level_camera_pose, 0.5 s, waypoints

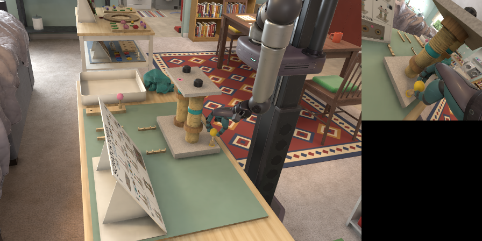R 187 661 1045, -17 98 13, -78 -22 58, 26, tips 15 25 124, 24 65 126, 7 66 125, -10 43 56, -22 42 51. Base. Camera 773, 4 51 86, 100 -8 0
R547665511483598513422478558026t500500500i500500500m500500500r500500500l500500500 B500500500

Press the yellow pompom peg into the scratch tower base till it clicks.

R547667511483598513422478558030t500497500i500503500m500503500
